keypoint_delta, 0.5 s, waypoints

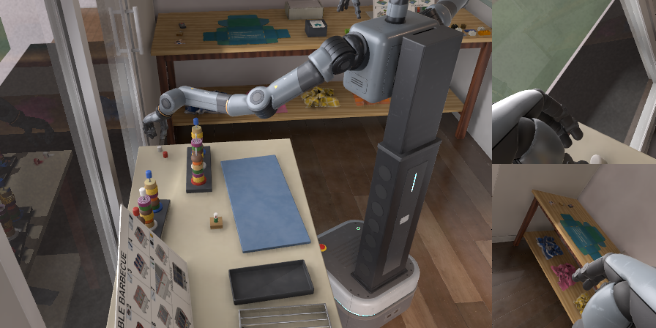R 458 728 2118, 0 100 0, -54 0 84, 96, tips 17 -13 122, 29 106 123, 6 107 125, -18 107 121. L -367 1045 1603, 0 100 0, 89 0 -45, 26, tips 17 -25 123, 25 -67 125, 6 -68 124, -13 -40 66. Base. Camera 1121, -1 60 80, 100 1 0

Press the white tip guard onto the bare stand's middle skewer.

R500500500 L501519501495500501503500497t500499501i500500501m500501501r500500501
